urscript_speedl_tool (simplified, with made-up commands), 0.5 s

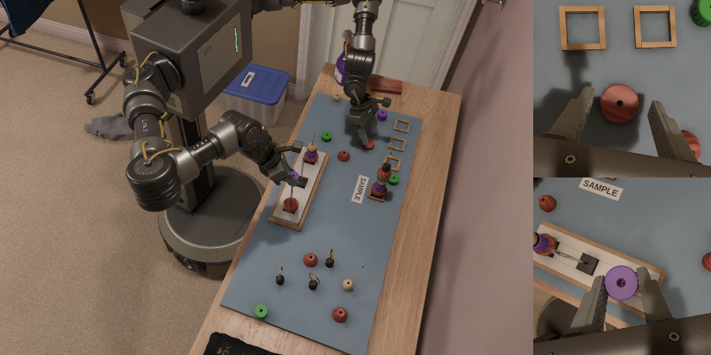R 74 1030 758, 51 85 13, 25 0 -97, 32. L 358 1169 1038, 34 91 -25, -59 0 -81, 58. Camera 1236, 0 81 59, 100 0 0

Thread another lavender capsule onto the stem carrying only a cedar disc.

right: speedl(in_tool([-0.020, 0.001, 0.034, 0.00, 0.00, 0.00]), a=5)
right: rq_move(192)
left: speedl(in_tool([-0.016, 0.000, 0.034, 0.00, 0.00, 0.00]), a=5)
left: rq_move(120)
